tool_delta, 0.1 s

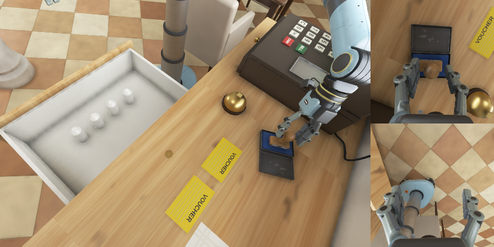R -480 443 743, 0 100 0, -78 0 62, 104. L 373 455 221, -12 95 -30, -98 -6 21, 51. Camera 702, 11 88 47, 99 -13 0

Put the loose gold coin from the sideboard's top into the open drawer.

R500500500 L512521466500500503500
